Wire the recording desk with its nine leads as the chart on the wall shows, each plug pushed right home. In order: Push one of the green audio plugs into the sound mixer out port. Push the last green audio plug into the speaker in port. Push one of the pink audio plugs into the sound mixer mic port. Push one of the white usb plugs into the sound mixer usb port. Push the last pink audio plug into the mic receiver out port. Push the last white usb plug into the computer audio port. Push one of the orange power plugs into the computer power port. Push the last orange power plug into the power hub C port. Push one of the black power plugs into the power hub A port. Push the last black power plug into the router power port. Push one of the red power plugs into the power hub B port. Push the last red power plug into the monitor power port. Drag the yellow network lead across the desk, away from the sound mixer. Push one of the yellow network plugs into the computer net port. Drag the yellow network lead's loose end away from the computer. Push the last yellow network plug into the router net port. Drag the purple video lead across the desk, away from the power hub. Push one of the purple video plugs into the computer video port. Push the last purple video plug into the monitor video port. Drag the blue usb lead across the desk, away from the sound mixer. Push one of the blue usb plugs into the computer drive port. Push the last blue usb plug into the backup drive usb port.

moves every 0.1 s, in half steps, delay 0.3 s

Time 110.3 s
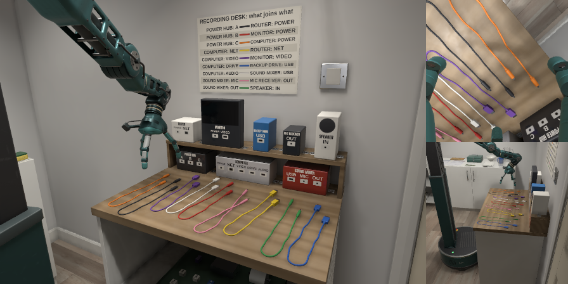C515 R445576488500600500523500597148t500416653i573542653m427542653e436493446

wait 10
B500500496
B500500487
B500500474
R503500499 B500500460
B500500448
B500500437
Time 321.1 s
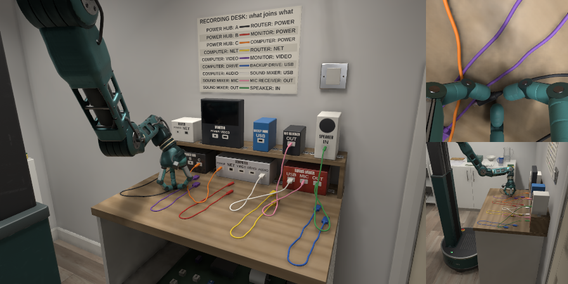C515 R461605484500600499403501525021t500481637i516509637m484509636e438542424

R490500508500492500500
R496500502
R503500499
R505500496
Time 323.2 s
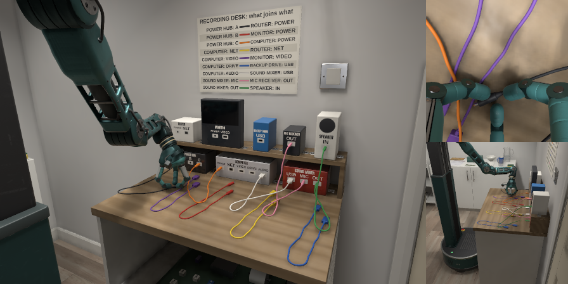C515 R461605487500600499414501551021t500481637i516509637m484509636e439537432

hold
hold
Ri501500501
hold
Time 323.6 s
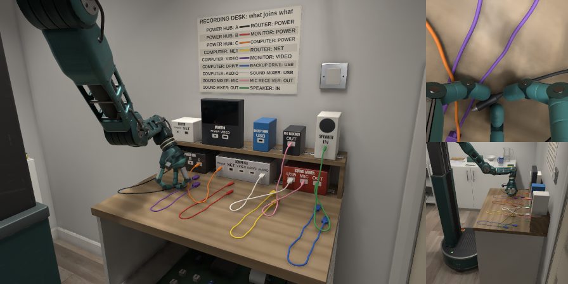C515 R461607487500600500413500550020t500481637i515509636m484509636e439537432

hold
Rt500504500i497499501m503498500
Rt500505500i496498501m504498501
Rt500505499m504498500
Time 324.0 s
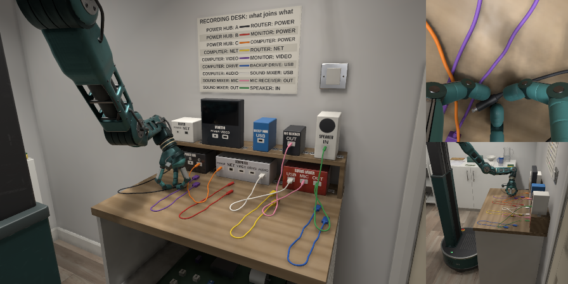C515 R461607487500600500413500550020t500481637i516509636m484509636e439537432

Rt500505500i496498500m504497500
Rt500504500i496498500m505497500
Rt500499500i496498500m500500499
Rt500502498i497498498m504498497
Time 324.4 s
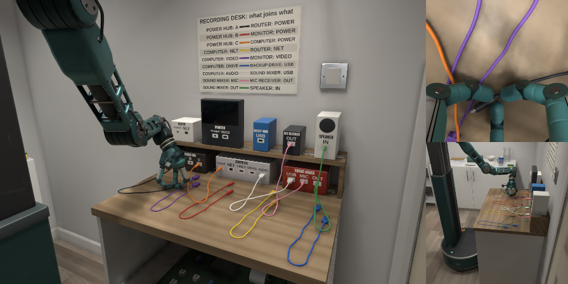C515 R461606487500600500413500550012t500486636i512507636m487507637e439537432

Rt500506496i493496495m507496494
Rt500509495i492495494m511494493
hold
R500500500502500497500
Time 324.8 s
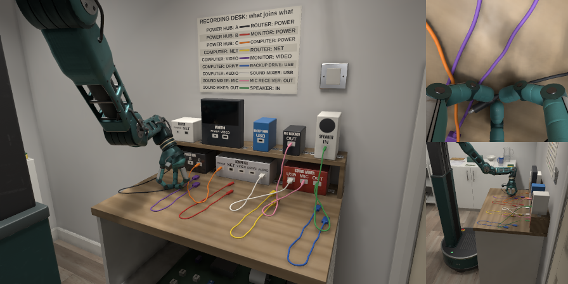C515 R461607487500600500413500550009t500487637i510506635m488507637e439537432

R498500499508500486500
R498502499513500478500t500506496i497498498m508495494
R498502499515500474500
R498502499516500473500
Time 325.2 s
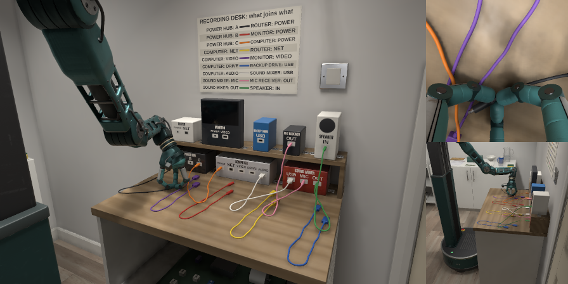C515 R461607487501600501413501550006t500488637i507504634m489507637e439537431

R498504499516500473500i496498498m509495494
R500504500514500476500t500507495i495497497m510494493
R502504501t500507495m510494493
R503498502501500494500t500505496i498499499m508495494
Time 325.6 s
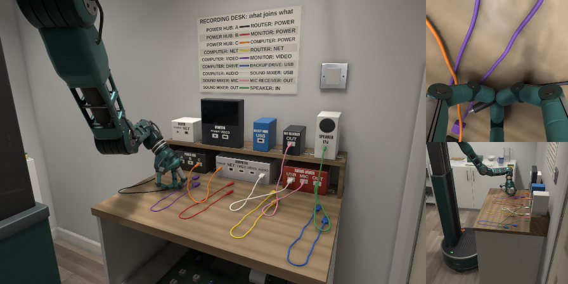C515 R461606488520597512415511551006t500488637i507504634m489507637e435541426

R503488502t500503499i501500502m505497497
R503474502
R502460501t500503498i500500501
R499456497
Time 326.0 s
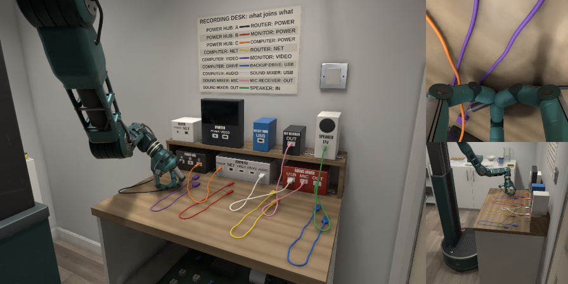C515 R461605488528595516416516551002t500489636i505503632m490506637e433543422

R499472497t500504498
R500490500
hold
hold
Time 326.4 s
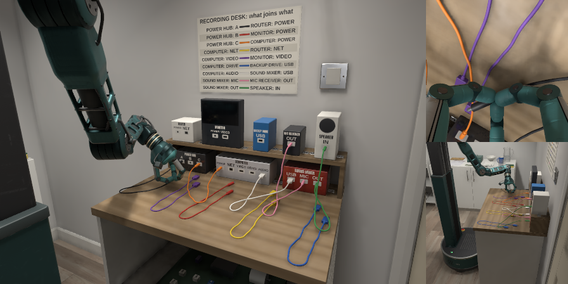C515 R461598487528595516416516551002t500489637i505503633m490506637e433544421

hold
R491460507498488503500
R482424515494474506500
R473422533490468508500
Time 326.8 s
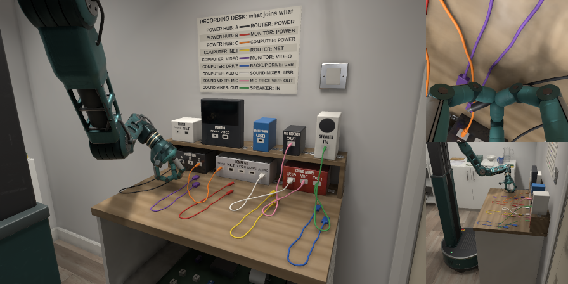C515 R461598488528595516416516551002t500490637i506503633m490506637e433543422

R468448551490468508500m506497496
R463472574490468508500
R462486587490466508500
R467480587492466509500
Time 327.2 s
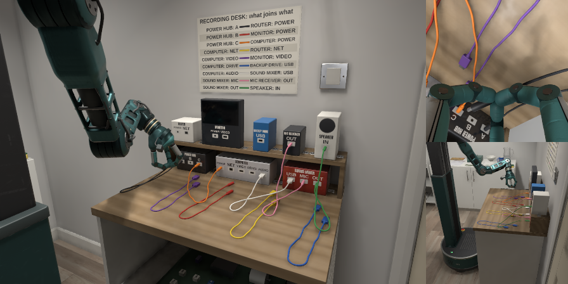C515 R456584494520597515407514533002t500490637i506503633m490506637e432541426

R476464576492468509500i499499500
R490438559493474508500
R505420543494478506500t500504497
R512422530497482505500
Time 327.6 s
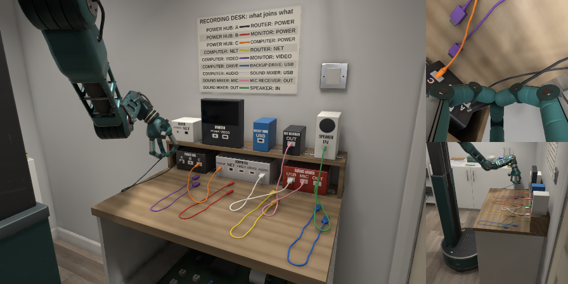C515 R449580511511599512401510509002t500490637i506503633m490506637e430531439

R514442527497486505500
R517476531
R519502535
R513510522
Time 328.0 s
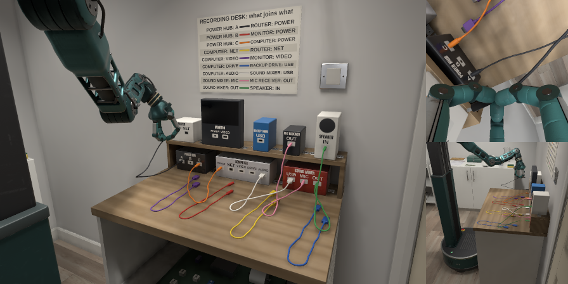C515 R450566517506599510400506497002t500490637i505503634m490506637e431524446

hold
R500500500
hold
hold
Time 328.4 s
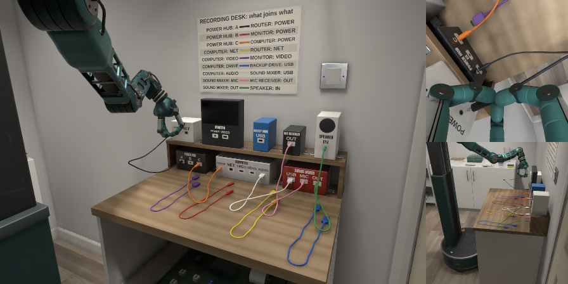C515 R453566523505599509400505495002t500490637i505503634m490506637e433518451

hold
R500502500500498500500
hold
hold
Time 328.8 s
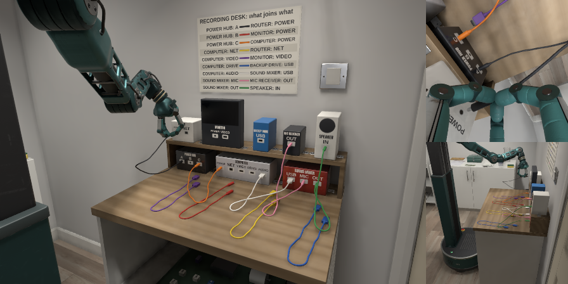C515 R453566523505599510400505495002t500490637i505503634m490506637e433518451

hold
hold
hold
R501500505
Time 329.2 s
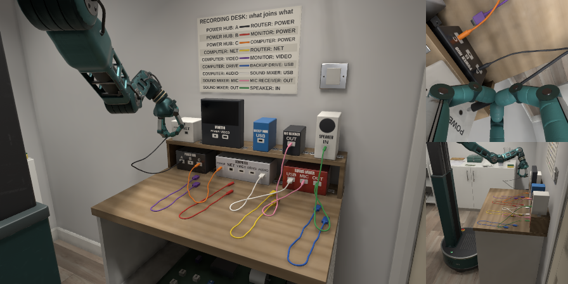C515 R453566523505599510400505494002t500490637i505503634m490506637e433518450

R504500509500502500500
R506500513
R507500511
R506500510
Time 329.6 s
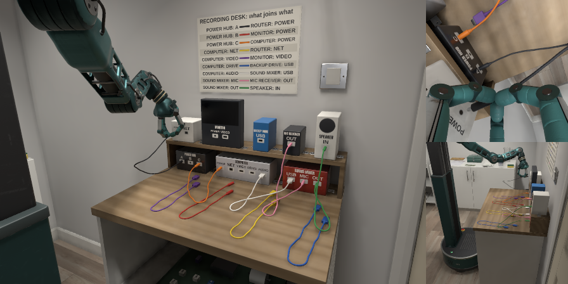C515 R453566523505599510400505494002t500490637i505503634m490506637e433518451

R503500507
R503498507
R503498507
hold
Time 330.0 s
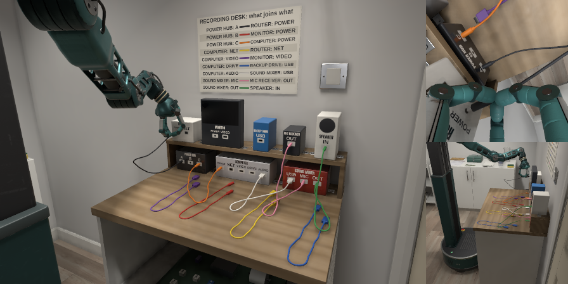C515 R454566526505599509400505495002t500490637i505503634m490506637e434514453

hold
hold
R503498502
R502496504504500498500
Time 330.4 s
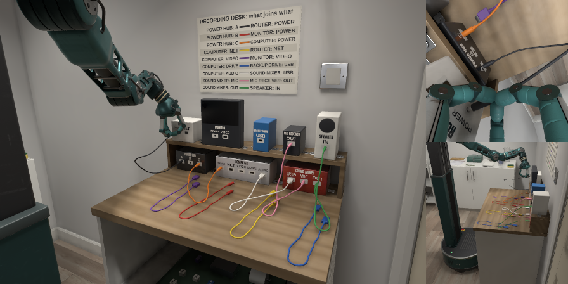C515 R455566526505599509400505495002t500490637i505503634m490506637e434513454

R504494505
R504494505505500499500
hold
hold
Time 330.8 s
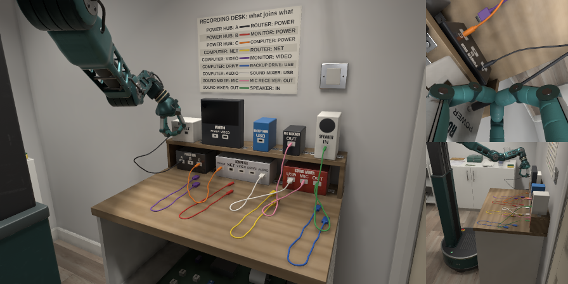C515 R455566526506599510400506495002t500490637i505503634m490506637e434514454

hold
R505496508
R506496510
R507494511
R509494512
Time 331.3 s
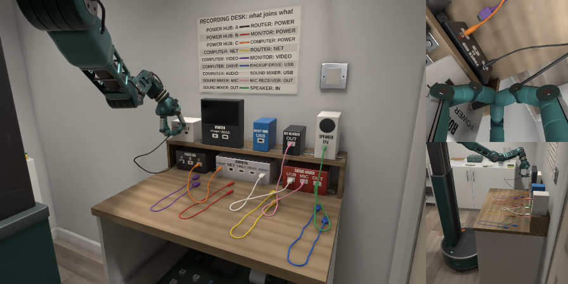C515 R455565526506599512400506495002t500490637i505503634m490506637e434515453

hold
R507496511503502499500
hold
hold
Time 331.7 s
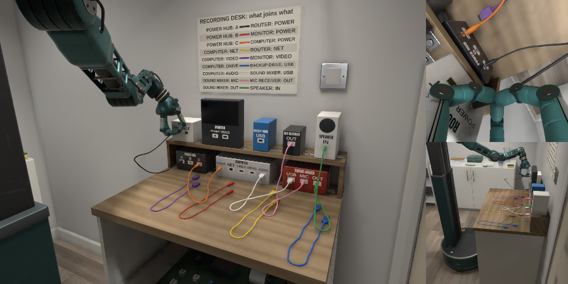C515 R455565527506599511400506495002t500490637i505503633m490506637e434513454

R509496512
R512496514
R513494517
R513494517
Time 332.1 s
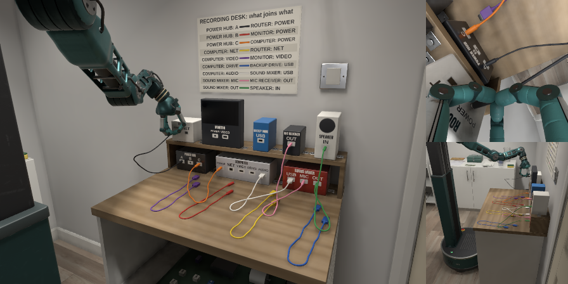C515 R455565527506599512400507495002t500490637i506503633m490506637e434513454

R513498517
R513502517
hold
R510496511
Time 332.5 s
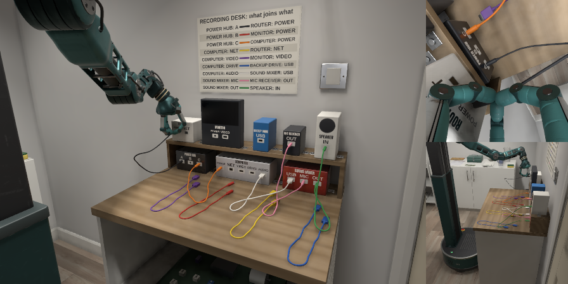C515 R456565527506599512400507495002t500490637i506503633m491505637e435512455

hold
R510496511
hold
hold
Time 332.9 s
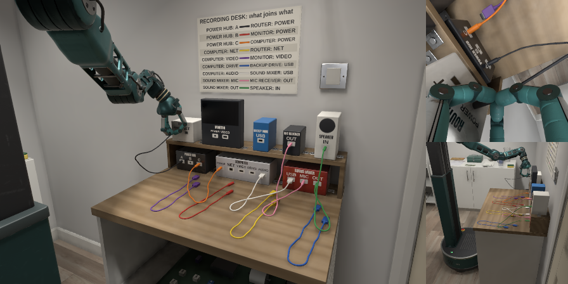C515 R456565528506599512400507495002t500490637i506503633m490505638e435512455

R508496507
R505496503
R504496500
R504496498
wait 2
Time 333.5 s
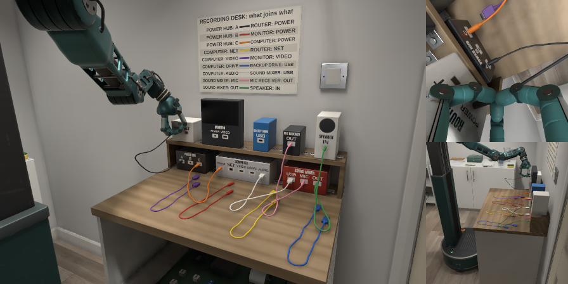C515 R456565528506599512400507495002t500490637i506503633m490506638e435513454

R503498499
hold
hold
hold
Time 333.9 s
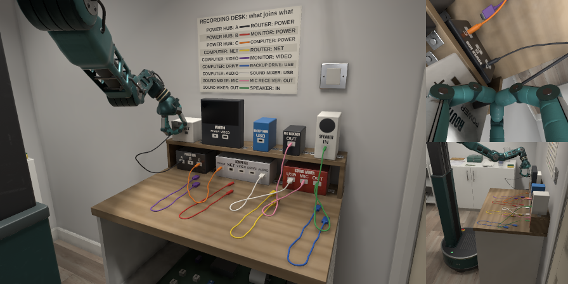C515 R456565528506599512400507495002t500490637i506503633m490506638e435513454

Rt500501498i502501501m503498496
Rt500496499i507504502m498501498
Rt500493500i509505503m495503499
Rt500493500i510506504m495503499
Rt500496500i508505503m496503499
Ri506504503
Ri505503502
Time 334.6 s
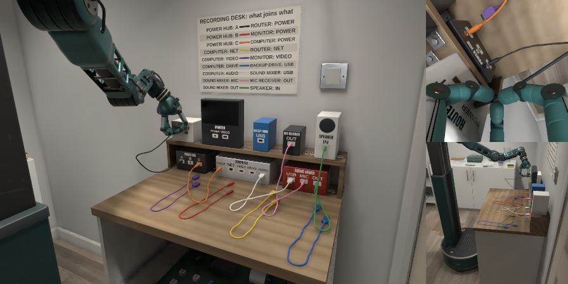C515 R456564528506599513400507495014t500483637i512507635m486508637e435513454

R498500499m500500501
R498494496i502501501m501500500
R495488492
R492486486i499499500
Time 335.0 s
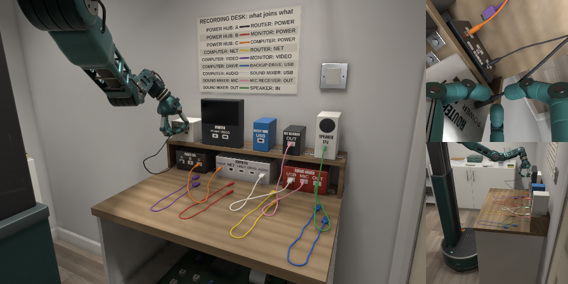C515 R456564528506599513400507496021t500482636i517510637m484509636e435513454

R490486478i497498499
R488488465
R487492455
R489496449
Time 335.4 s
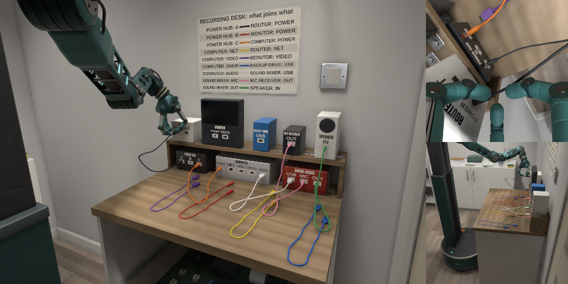C515 R455562525506599513400507496021t500482636i518510637m484509636e434517452

R491498453
R495500469
hold
hold
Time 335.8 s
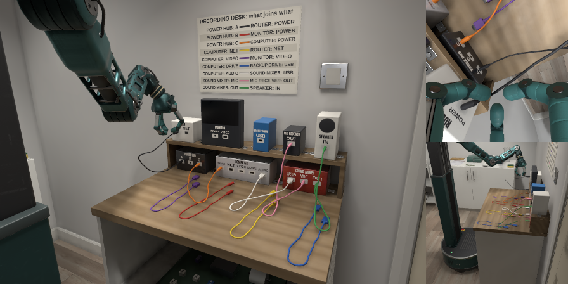C515 R453561515506599513400507496020t500482636i516509637m484509636e433526444

hold
hold
hold
hold
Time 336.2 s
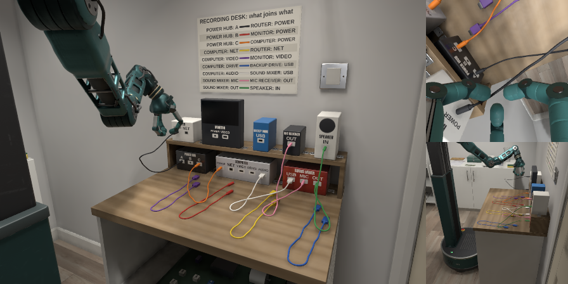C515 R452561514506599513400507495020t500482636i516509637m484509636e433527444

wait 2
R499498502e500506504
Re499514506
R500498500e499520509
Re499522509
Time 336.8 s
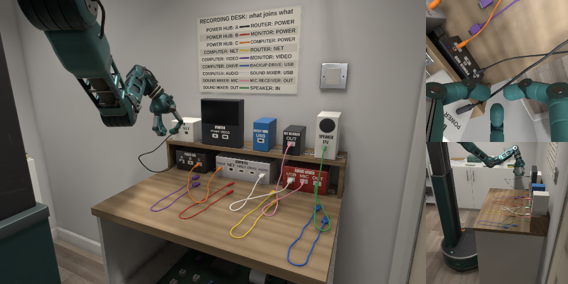C515 R452561514506599513400507495020t500482636i516509637m484509636e433527444

Re500524512
Re499526513
Re499526513
R500500500e499524513
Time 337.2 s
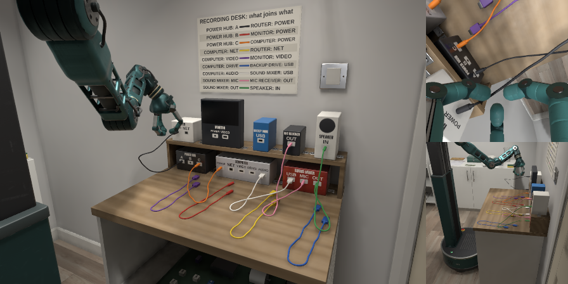C515 R452561514506599513400507495020t500482636i516509637m484509636e433531446

Re498520511
R500502500e499514509
Re500510504
hold
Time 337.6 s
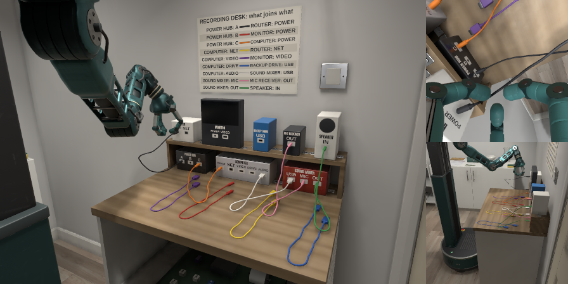C515 R452561514506599513400507495020t500482636i516509637m484509636e432536448

hold
hold
hold
R530518476497504501500
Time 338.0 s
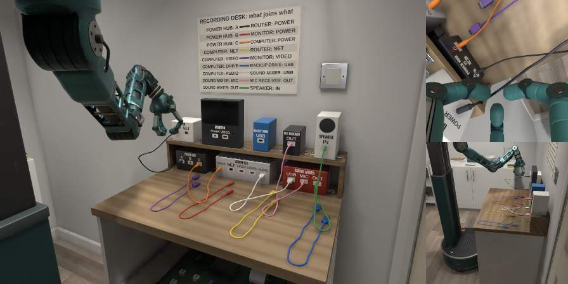C515 R452561514506599513400507495020t500482636i516509637m484509636e432538449

R560536454496506502500
R579544442495508504500
R579544442495508504500
R576542443495510501500
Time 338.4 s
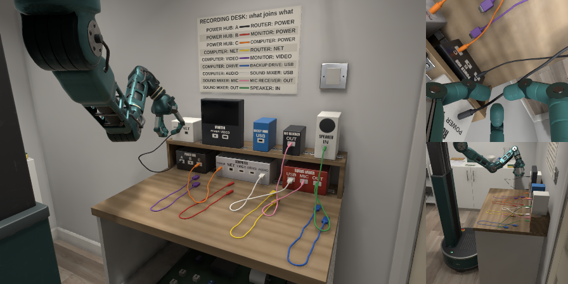C515 R456563511506599511400507497020t500482636i516509637m484509636e433539448

R573544444495510501500
R573544444495510501500
R576544443493510503500
R576542443495508504500
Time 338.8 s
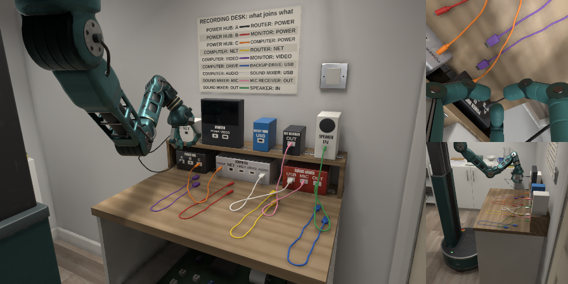C515 R472572499504600508400504503020t500482636i516509637m484509636e442547440

R578542444496508502500
R576544443495510501500
R573544444495510501500
R574544442495510501500
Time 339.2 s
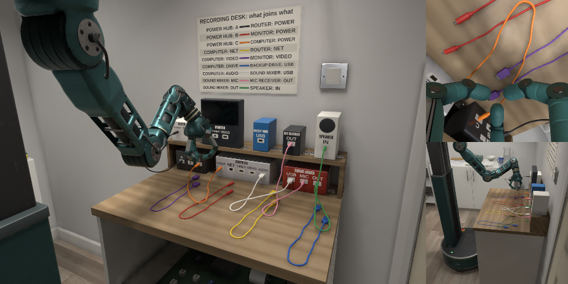C515 R489582486502600504401502510020t500482636i516509637m484509636e451554430

R571538447496508502500
R547526465
R517510487
hold
